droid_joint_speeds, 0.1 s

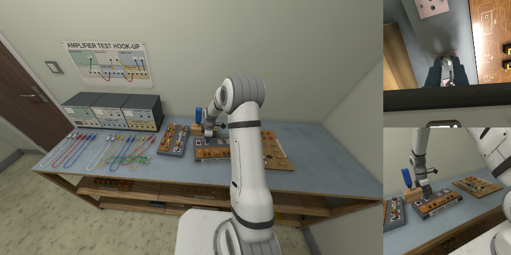R joints -11 38 103 0 40 102, 590 100 59, 0 0 -100, -100 1 0, 19. Torso joints 531. Base. Camera 6 157 717, 73 6 -68, 9 -100 0

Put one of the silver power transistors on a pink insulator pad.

[0.00, 0.04, 0.00, 0.00, -0.04, 0.00, 0.91, 0.000, 0.000, 0.000, 0.00]
